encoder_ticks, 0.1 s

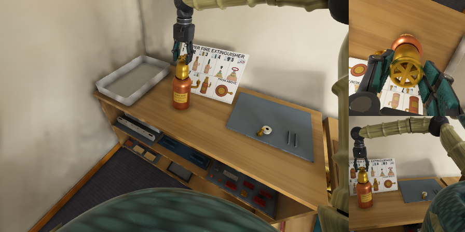R joints 123 7 60 75 -51 -78 -107, 817 112 312, -1 0 -100, 32 95 0, 56. Torso joints 570. Camera 127 15 657, 66 13 -74, 20 -98 0
3443,2131,2728,2897,1468,1160,826,56,570

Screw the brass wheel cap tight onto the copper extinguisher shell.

3464,2116,2685,2897,1509,1187,1071,45,570
